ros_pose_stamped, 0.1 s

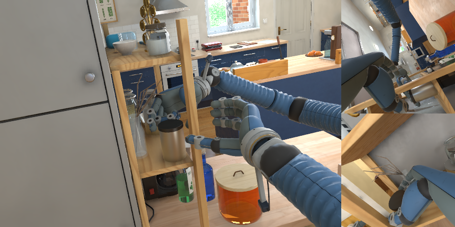R 596 -590 116, 31 87 -38, 94 -33 -1, 62, tips 26 15 198, 26 134 200, 11 70 119, -18 65 106. L 517 -458 132, 59 -81 -7, 80 59 -9, 104, tips 27 -10 198, 37 -140 200, 7 -140 200, -22 -142 194. Camera 761 302 480, -17 -92 -34, -96 23 -13
right_pose: {position: {x: 0.5963, y: -0.5904, z: 0.1162}, orientation: {x: -0.678, y: -0.477, z: -0.454, w: 0.325}}
right_gripper: {position: 0.0617}
right_thumb: {thumb_x: 0.0263, thumb_y: 0.0145, thumb_z: 0.1979}
right_index: {index_x: 0.0262, index_y: 0.1345, index_z: 0.1997}
right_middle: {middle_x: 0.0109, middle_y: 0.0698, middle_z: 0.1186}
right_ring: {ring_x: -0.0184, ring_y: 0.0647, ring_z: 0.1057}
left_pose: {position: {x: 0.5170, y: -0.4584, z: 0.1324}, orientation: {x: 0.303, y: 0.665, z: -0.337, w: 0.594}}
left_gripper: {position: 0.1042}
left_thumb: {thumb_x: 0.0267, thumb_y: -0.0099, thumb_z: 0.1981}
left_index: {index_x: 0.0369, index_y: -0.1399, index_z: 0.1996}
left_middle: {middle_x: 0.0071, middle_y: -0.1402, middle_z: 0.1995}
left_ring: {ring_x: -0.0219, ring_y: -0.1415, ring_z: 0.1936}

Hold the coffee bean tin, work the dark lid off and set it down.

right_pose: {position: {x: 0.5982, y: -0.5906, z: 0.0856}, orientation: {x: -0.677, y: -0.478, z: -0.454, w: 0.327}}
right_gripper: {position: 0.0613}
right_thumb: {thumb_x: 0.0264, thumb_y: 0.0150, thumb_z: 0.1979}
right_index: {index_x: 0.0267, index_y: 0.1343, index_z: 0.1997}
right_middle: {middle_x: 0.0109, middle_y: 0.0698, middle_z: 0.1195}
right_ring: {ring_x: -0.0185, ring_y: 0.0648, ring_z: 0.1060}
left_pose: {position: {x: 0.5173, y: -0.4585, z: 0.1321}, orientation: {x: 0.303, y: 0.665, z: -0.337, w: 0.594}}
left_gripper: {position: 0.1046}
left_thumb: {thumb_x: 0.0268, thumb_y: -0.0096, thumb_z: 0.1981}
left_index: {index_x: 0.0369, index_y: -0.1398, index_z: 0.1996}
left_middle: {middle_x: 0.0071, middle_y: -0.1405, middle_z: 0.1995}
left_ring: {ring_x: -0.0219, ring_y: -0.1414, ring_z: 0.1936}
